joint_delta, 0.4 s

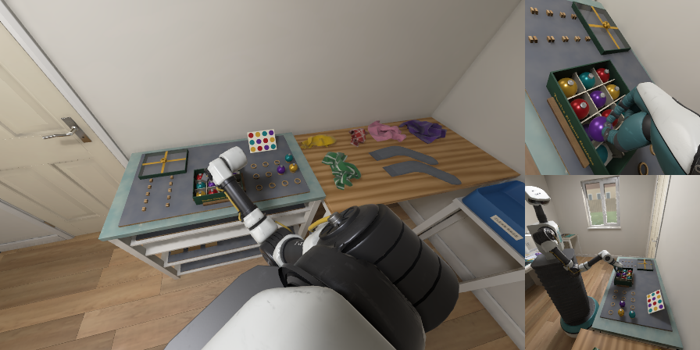R joints 18 4 98 4 -79 0, 531 -253 112, 0 0 -100, 100 0 0, 1, tips 16 35 124, 16 57 125, 7 45 63, -10 42 56, -22 41 51. Torso joints 447. Base. Head -42 49. Camera 50 -56 717, 49 -44 -75, -67 -74 0

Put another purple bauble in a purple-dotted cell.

R484499454499562497499t500511496i502488496r500500500l501499501 B500500500
